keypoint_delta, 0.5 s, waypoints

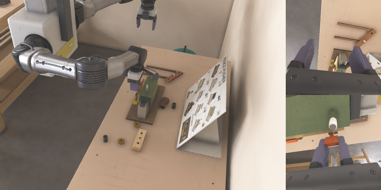R 15 865 1124, 0 100 0, -25 0 -97, 23. L 62 740 1513, 0 100 0, 97 0 -24, 75. Base. Camera 989, 4 63 77, 100 -6 0

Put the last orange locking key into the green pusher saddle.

R501512500493500477505500521 B500500500
